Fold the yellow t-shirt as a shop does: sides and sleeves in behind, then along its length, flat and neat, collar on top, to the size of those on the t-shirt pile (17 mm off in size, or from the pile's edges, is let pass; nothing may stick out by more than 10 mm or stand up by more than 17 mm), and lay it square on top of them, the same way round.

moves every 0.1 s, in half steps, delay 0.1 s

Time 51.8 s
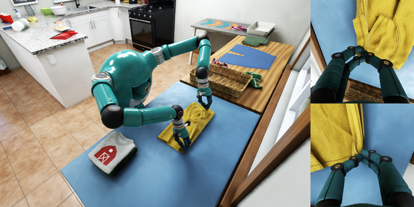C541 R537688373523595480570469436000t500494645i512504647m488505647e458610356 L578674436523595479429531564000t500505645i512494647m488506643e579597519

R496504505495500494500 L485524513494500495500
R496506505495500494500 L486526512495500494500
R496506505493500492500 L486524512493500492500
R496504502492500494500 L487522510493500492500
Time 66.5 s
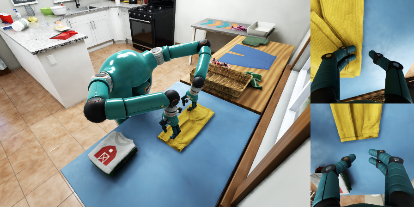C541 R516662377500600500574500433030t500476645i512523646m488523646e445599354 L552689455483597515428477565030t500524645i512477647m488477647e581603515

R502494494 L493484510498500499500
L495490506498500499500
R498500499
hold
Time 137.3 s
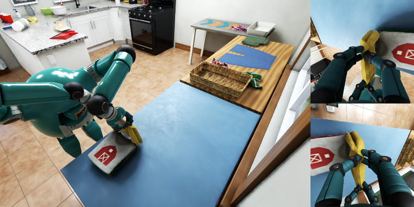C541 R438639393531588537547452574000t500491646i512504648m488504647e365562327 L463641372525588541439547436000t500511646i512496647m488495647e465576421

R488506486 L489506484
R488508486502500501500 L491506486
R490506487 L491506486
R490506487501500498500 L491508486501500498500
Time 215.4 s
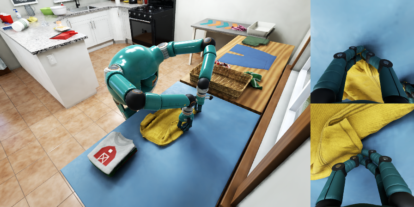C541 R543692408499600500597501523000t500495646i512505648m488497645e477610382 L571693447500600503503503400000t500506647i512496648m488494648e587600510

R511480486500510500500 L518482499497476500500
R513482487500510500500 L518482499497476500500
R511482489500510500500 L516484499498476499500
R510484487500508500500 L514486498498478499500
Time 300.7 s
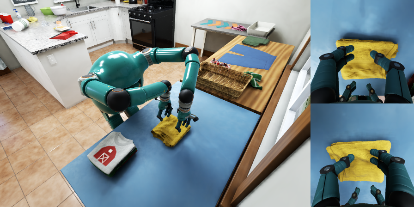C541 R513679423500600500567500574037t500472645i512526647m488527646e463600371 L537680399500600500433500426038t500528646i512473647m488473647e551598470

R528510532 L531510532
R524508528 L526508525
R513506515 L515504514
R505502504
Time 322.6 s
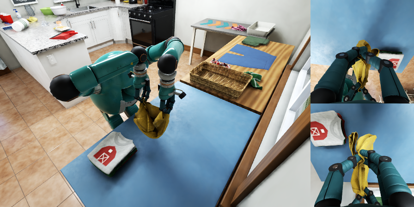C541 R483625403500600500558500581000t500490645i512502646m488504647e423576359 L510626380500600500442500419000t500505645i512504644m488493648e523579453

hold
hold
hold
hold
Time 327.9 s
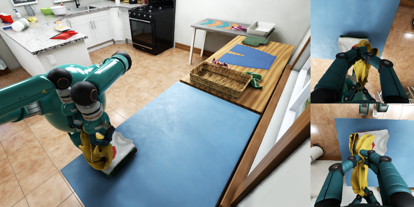C541 R420625360500600500558500581000t500490645i512502646m488504647e361576317 L447626336500600500442500419000t500505645i512504644m488493648e462579411

B494474500
B494478501
B495481500
B496484500
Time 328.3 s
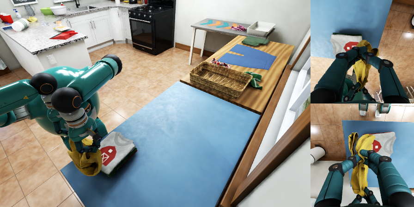C541 R411625353500600500558500581000t500490645i512502646m488504647e351576310 L438626330500600500442500419000t500505645i512504644m488493648e452579404

B497487500
B498491500
B499494500
hold
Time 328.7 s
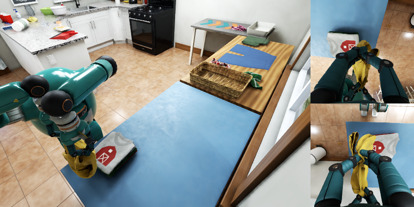C541 R406625350500600500558500581000t500490645i512502646m488504647e346576307 L434626327500600500442500419000t500505645i512504644m488493648e447579401

hold
hold
hold
hold
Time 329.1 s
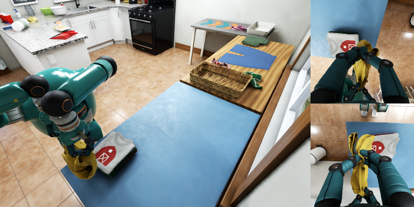C541 R406625350500600500558500581000t500490645i512502646m488504647e346576306 L434626327500600500442500419000t500505645i512504644m488493648e447579400

hold
hold
hold
hold
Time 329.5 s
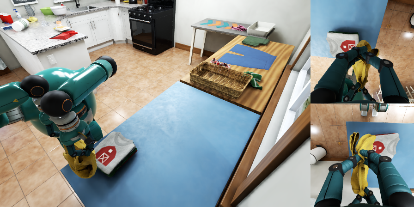C541 R406625350500600500558500581000t500490645i512502646m488504647e346576306 L434626327500600500442500419000t500505645i512504644m488493648e447579400

hold
hold
hold
hold
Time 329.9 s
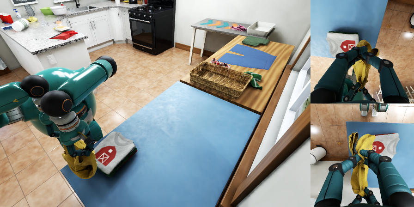C541 R406625350500600500558500581000t500490645i512502646m488504647e346576306 L434626327500600500442500419000t500505645i512504644m488493648e447579400

hold
hold
hold
hold
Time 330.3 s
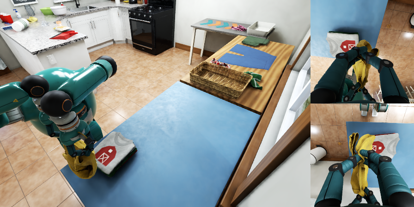C541 R406625350500600500558500581000t500490645i512502646m488504647e346576306 L434626327500600500442500419000t500505645i512504644m488493648e447579400

hold
hold
hold
hold
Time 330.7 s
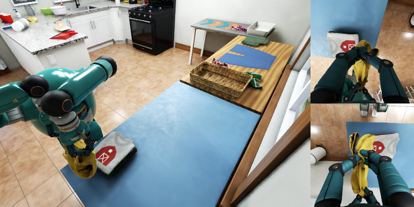C541 R406625350500600500558500581000t500490645i512502646m488504647e346576306 L434626327500600500442500419000t500505645i512504644m488493648e447579400

hold
hold
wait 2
R496500492 L496500492
R492502484 L492502484
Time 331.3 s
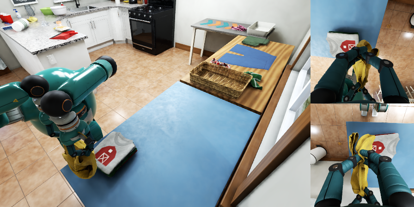C541 R406625350500600500558500581000t500490645i512502646m488504647e346576306 L434626327500600500442500419000t500505645i512504644m488493648e447579400

R490504480 L491504478
R491506478 L491506478
R491508478 L493508480
R492510481 L495510481
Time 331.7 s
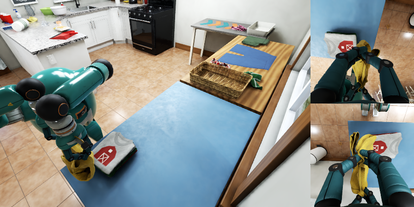C541 R405626346500600500558500581000t500490645i512502646m488504647e343578305 L432627323500600500442500419000t500505645i512504644m488493648e442581397

R493512482 L495510481
R495514484 L495514484
R495518486 L498518486
R499524489 L500524487
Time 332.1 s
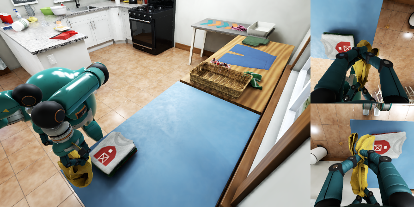C541 R403629342500600500558500581000t500490645i512502646m488504647e340580303 L431629319500600500442500419000t500505645i512504644m488493648e438584393

R500528490 L500528490
R500528493 L500528493
R503524500 L504524498
R505518506497500500500 L506518505499500502500
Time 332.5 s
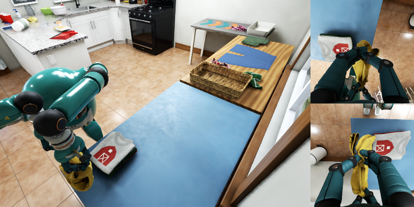C541 R403634340500600500558500581000t500490645i512502646m488504647e339583301 L431634317500600500442500419000t500505645i512504644m488493648e438587391

R512512514496500502500 L512512517496500502500
R517508523e531488512 L516508525496500502500
R521508529498500503500 L521508529498500503500
R519508527496500502500 L519508527498500503500
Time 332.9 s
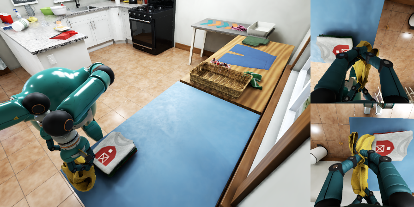C541 R405637343499600498558502581000t500490645i512502646m488504647e344582302 L433638320499600498442498419000t500505645i512504644m488493648e445586395

R517508523496500502500 L517508523498500503500
R516506522 L516508522496500502500
R516506522498500503500 L516508522496500502500
R516506522496500502500 L515506524498500503500
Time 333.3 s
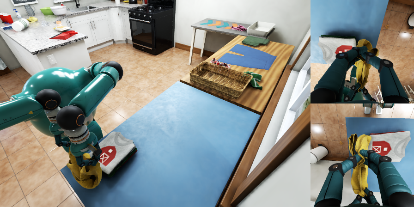C541 R409639348497600496558505581000t500490645i512502646m488504647e351581305 L437639325497600496442495419000t500505645i512504644m488493648e453585401

R514506521496500502500 L513504523498500503500
R513504520 L513504520498500503500
R511504519499500502500 L511506519498500503500
R512504517497500500500 L511506516
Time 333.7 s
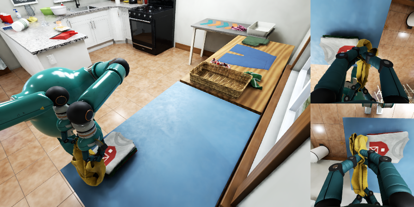C541 R412640353495600493558508581000t500490645i512502646m488504647e358580308 L440640329495600494442492419000t500505645i512504644m488493648e459584407

R511504516496500502500 L511504516497500500500
R509502514 L509502514497500500500
Re508492509 L506500509499500502500
R502500501
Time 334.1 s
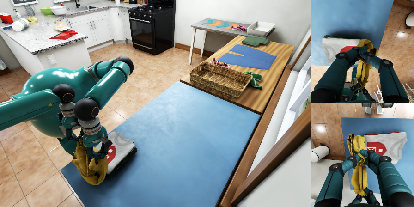C541 R414641356494599491558510581000t500490645i512502646m488504647e363580310 L442641333494599492442490419000t500505645i512504644m488493648e463584411

hold
hold
hold
hold
hold
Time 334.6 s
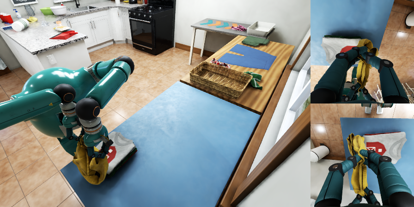C541 R414641356494599492558510581000t500490645i512502646m488504647e363579311 L442641333494599492442490419000t500505645i512504644m488493648e464584412

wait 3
R504502508499500502500 L504502508499500502500
R509504514498500503500 L509504514496500502500
R513506520496500502500 L513506520496500502500
R514506521496500502500 L513506523496500502500
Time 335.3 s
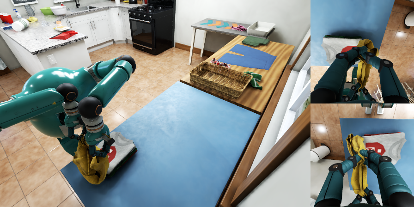C541 R416642358493599490558512581000t500490645i512502646m488504647e365579312 L443642335493599490442488419000t500505645i512504644m488493648e466584414

R513508523496500502500 L513508523498500503500e518496529
R515508524495500504500 L514510521496500505500
R515510524495500504500 L515512524495500504500
R516512525495500504500 L516514525495500504500
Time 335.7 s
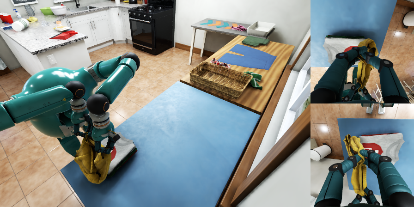C541 R418644363491599487558516580000t500490645i512502646m488504647e371579316 L446644340491599487442484420000t500505645i512504644m488493648e470584420

R516514525495500504500 L515514524495500504500
R516516522495500504500 L515516524495500504500
R514518521495500504500e529500528 L515518524495500504500
R515520524495500504500e528498529 L515520524496500505500
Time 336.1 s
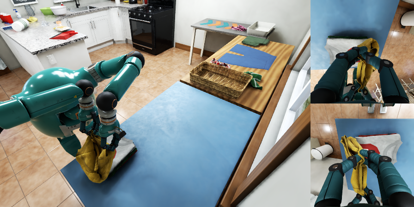C541 R422647368488598483557521579000t500490645i512502646m488504647e378579322 L449647345488598483443479420000t500505645i512504644m488493648e475586427

R515520524495500504500 L513520523496500505500
R513520523495500504500 L513522523495500504500
R513522520 L513524523495500504500
R513522520498500503500 L513522523495500504500
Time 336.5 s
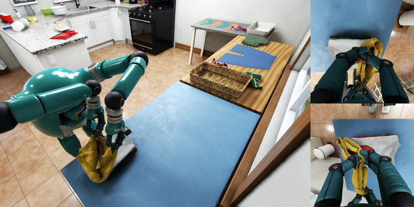C541 R424651373485597479556525579000t500490645i512502646m488504647e385580328 L452652350485597480444475421000t500505645i512504644m488493648e479589434

R513520520496500502500 L511520519
R510520520496500502500 L509518517498500503500
R509518517496500502500 L508518516496500502500
R509518514 L508520516496500502500
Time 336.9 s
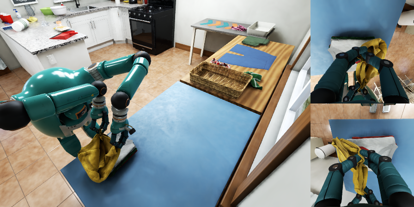C541 R427656377484596477556528578000t500490645i512502646m488504647e390582333 L454656354483596477444471422000t500505645i512504644m488493648e482591440

R507516513498500503500 L509518514
R506516512 L506514512499500502500
L504508508
hold
